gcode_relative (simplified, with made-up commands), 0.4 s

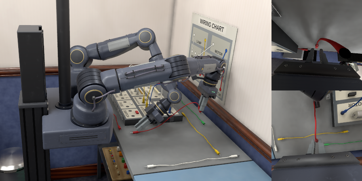R 613 -77 119, -20 1 -98, 4 100 0, 11. L 304 -66 33, -75 1 -66, -1 -100 0, 19. Base. Camera -102 -1333 750, 27 89 -37, 96 -27 6

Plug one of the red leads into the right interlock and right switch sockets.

T1 G91 G1 X0.0 Y0.0 Z0.0 A0.0 B0.0 C0.0 S0.4
T2 G91 G1 X-4.5 Y0.1 Z-17.2
